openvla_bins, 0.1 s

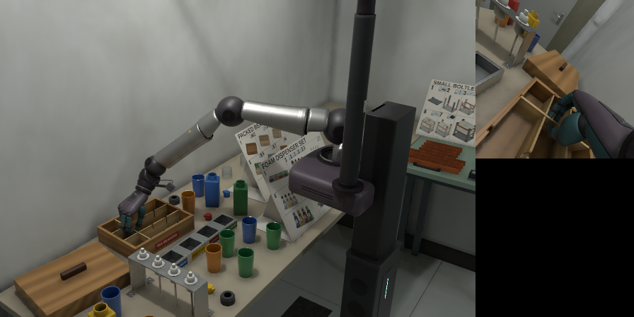R -360 250 1732, -8 93 36, -60 24 -76, 10, tips 16 34 124, 24 60 125, 6 60 125, -10 41 60, -21 39 56. Base. Camera 1026, 0 -90 -43

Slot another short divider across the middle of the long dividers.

128 128 128 128 128 128 30 128 128 128 128 128 128 128 128 128 128 128 128 128 128 128 128 128 128
